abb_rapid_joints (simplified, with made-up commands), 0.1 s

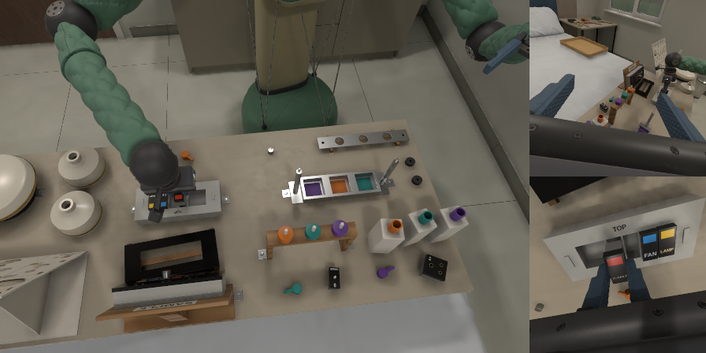R joints 45 69 -45 95 -98 103 32, 692 -603 86, -20 4 -98, -21 -98 0, 23. L joints 53 20 -24 100 -97 63 -26, 870 8 428, 32 -93 -18, -95 -32 -5, 110. Torso joints 620. Camera 1105 -517 835, -45 15 -88, 32 95 0
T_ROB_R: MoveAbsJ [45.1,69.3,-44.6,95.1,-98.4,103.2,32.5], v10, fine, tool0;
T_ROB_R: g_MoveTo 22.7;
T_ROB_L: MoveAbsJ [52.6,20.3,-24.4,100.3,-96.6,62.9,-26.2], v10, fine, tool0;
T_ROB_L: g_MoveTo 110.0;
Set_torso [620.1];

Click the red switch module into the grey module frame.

T_ROB_R: MoveAbsJ [44.8,69.4,-44.6,95.1,-98.5,102.9,32.4], v20, fine, tool0;
T_ROB_R: g_MoveTo 0.0;
